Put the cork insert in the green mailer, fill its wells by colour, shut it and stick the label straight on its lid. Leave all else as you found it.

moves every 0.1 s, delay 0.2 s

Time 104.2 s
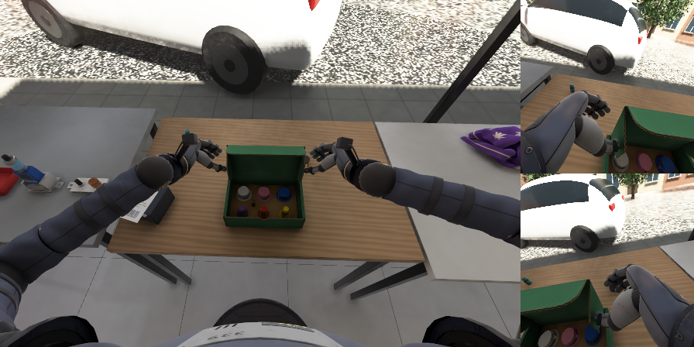C554 R536632353436571528542502591053t515513624i521580625m504581625r488581622l473583609e621583271 L467632356566572521533498406054t514488625i521419625m504419625r488418621l472417610e384605268 E500554

R493500502500482501500t503498501 L506500502500518499500
R493500502500482500500 L506500501500518499500t503500500
R493500501500483500500t502499501e496469522 L505500501500516500500e497479517
R494499500500486501500e493467523 L504499501500513500500
R494500499500488501500t502500500 L504500501500511500500t502499500
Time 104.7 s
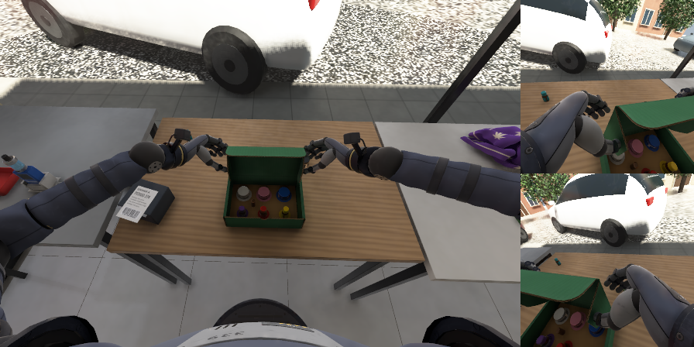C554 R532632354429571502505502600054t516511625i521580625m504581625r488581622l473583609e621574276 L471632357570571496496498400055t515489625i521419625m504419625r488418621l472417610e380594276 E500554

R493501499500490501500 L505500500500510499500
R495501501500492500500t502501500 L504500499500509499500
R501499503500495499500t501501500e474455527 L505501500t501499500r500503500l500503500
R503498503499498499500 L508502501499496497500t500492500i500504500m500502500
L511503500498491495500t501485498i500508499m500504499r500506500l500505500
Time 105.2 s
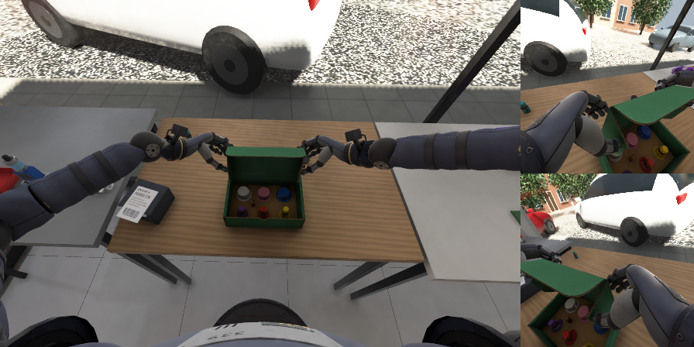C554 R529632354429570488484501599054t516511625i521580625m504581625r488581622l473583609e613552292 L473632357569570482477498403054t515488625i521419625m504419625r488418621l472417610e381590282 E500554

Rt501502499 L511504500499491495500t502476495i500513498m500507498r500504500
L509504502500492495500t502478495i500512498m500508498r500506500l501505500
L507505502499494495500t501485497i500510499r500505500l501505500e503507499
Rt501501500 L507505502499497495500t501489498i500512498m500507500r500506500l500506500
L506505502499498495500t500491498i500512498m500506500r500506500l500506500
